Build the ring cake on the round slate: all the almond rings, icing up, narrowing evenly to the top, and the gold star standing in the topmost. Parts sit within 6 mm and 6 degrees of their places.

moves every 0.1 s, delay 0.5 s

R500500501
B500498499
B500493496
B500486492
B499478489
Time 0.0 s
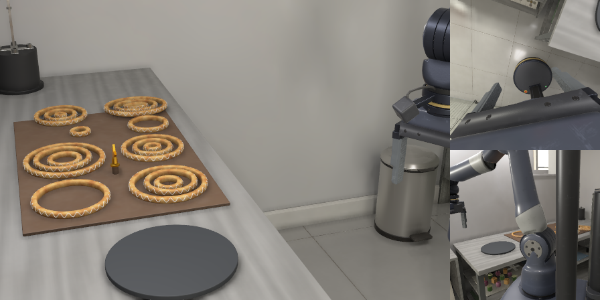C524 R573618472500600500423500564110e628532531

B499471485
B499465481
B498458478
B498453475
B498448472
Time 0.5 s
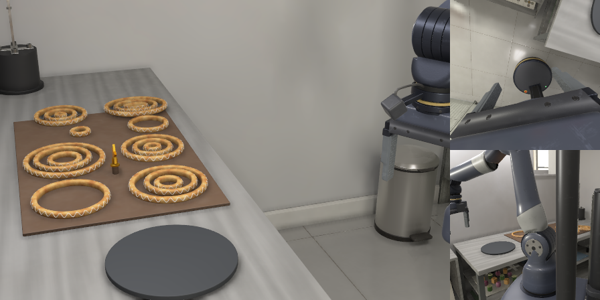C524 R567618478500600500424500565110e623532535

B498443469
B497439468
R500499501 B497436466
B496434465
B496430463
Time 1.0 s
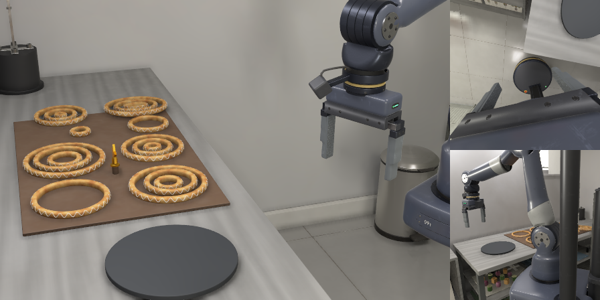C524 R543618502500600500430500572110e604532554

B496429462
B496428461
B496428462
B497430463
B497431463
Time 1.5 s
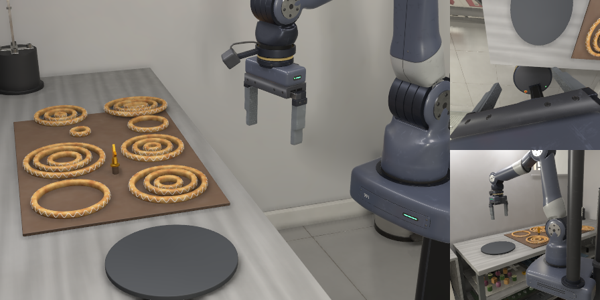C524 R514618537500600500439500579110e583532579

B497434464
B497437467
B497440468
B497444470
B497450473
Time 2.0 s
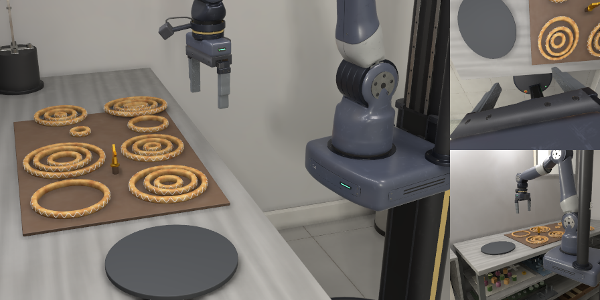C524 R485618585500600500452500587110e559532616

B498455476
B499461479
B499468483
B499474486
B500481490
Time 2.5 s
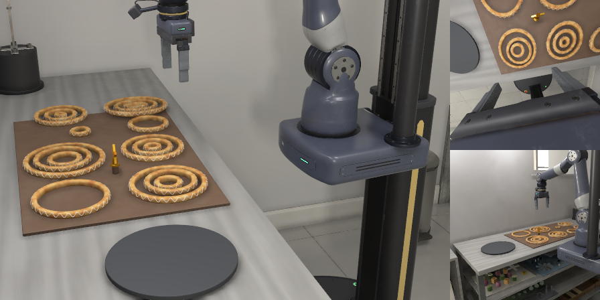C524 R465618628501600500463500593110e543532651

B500488494
hold
hold
hold
hold
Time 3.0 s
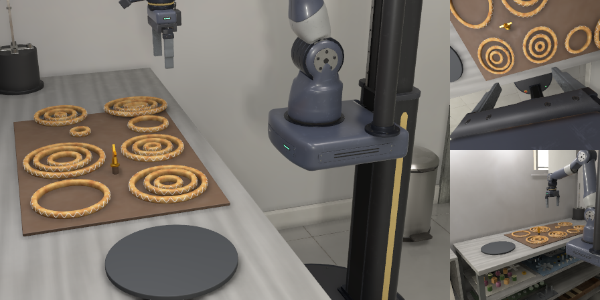C524 R457618654500600500469500595110e535532673

hold
R494497497500499500460
R485497493500497500460
R473511488500494500460
R463528483500492500460
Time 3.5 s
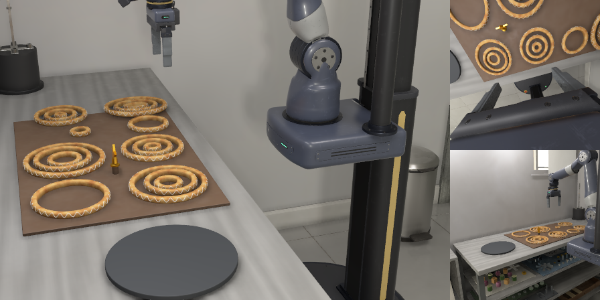C524 R456618656500600500470500595110e534532676

R457539480500489500460
R456543479500487501460
R458543480500486501460
R458543480499485501460
R458544480499485501468
R460546481500486501500
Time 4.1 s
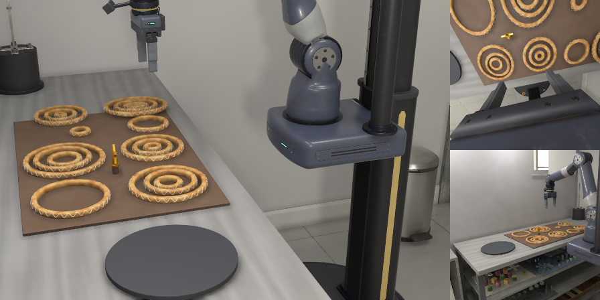C524 R443625650501600500460500592078e516539670

R466552484500487501500
R475554488500489501500
R485547493499492501500
R494536497499496501500
R498523500
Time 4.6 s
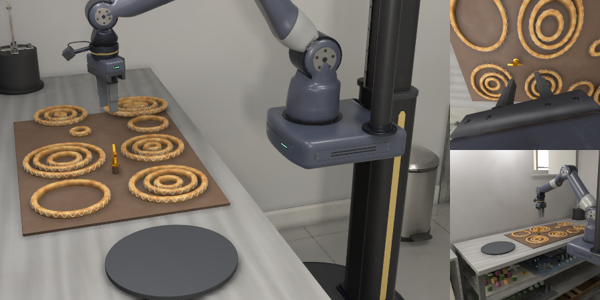C524 R420649638501600500437500578033e491559660

R500511500
R500503501
hold
hold
hold
